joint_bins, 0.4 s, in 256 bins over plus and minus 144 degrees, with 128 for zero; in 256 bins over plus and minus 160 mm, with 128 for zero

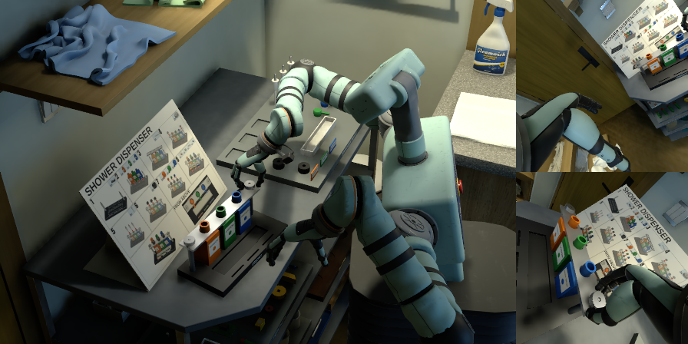R joints 95 56 -60 127 100 -111 116, 474 -69 123, -1 0 -100, 98 18 -1, 29, tips 13 18 104, 20 61 105, 5 60 106. L joints 130 131 -62 128 156 -120 72, 302 384 315, 0 0 -100, -100 0 0, 81, tips 13 10 103, 18 -89 104, 3 -90 105. Torso joints 158. Base. Camera 203 1410 1329, 13 -78 -61, -99 -15 -2

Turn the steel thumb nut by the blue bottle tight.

114 128 143 120 137 144 67 88 128 129 128 128 126 128 128 127 128 128 128 128 128 128 128 128 255 128 128 128 128 128 128 128 128 128 128 128 128 128
